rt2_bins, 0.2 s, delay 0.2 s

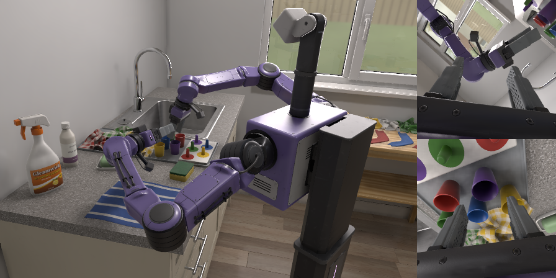R 545 89 1012, 27 11 -96, -39 92 0, 60. L 425 244 1100, 20 -98 0, 88 18 -45, 66. Base. Camera -428 911 1555, 63 -66 -41, -71 -70 4

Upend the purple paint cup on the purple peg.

0 128 128 120 128 128 128 92 128 128 128 128 128 128 76 128 128 128
